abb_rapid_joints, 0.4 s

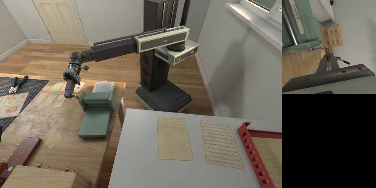R joints 102 279 70 -66 8, 76 -929 894, 75 -58 -32, 25 -19 95, 14. Torso joints 476. Camera 701 -901 1417, -54 42 -74, 62 79 -1
MoveAbsJ [102.0,279.0,69.6,-65.9,8.4], vmax, fine, tool0;
g_MoveTo 14.3;
Set_torso [475.6];

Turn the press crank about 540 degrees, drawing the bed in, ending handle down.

MoveAbsJ [98.9,299.8,60.5,-64.4,13.3], vmax, fine, tool0;
g_MoveTo 12.2;
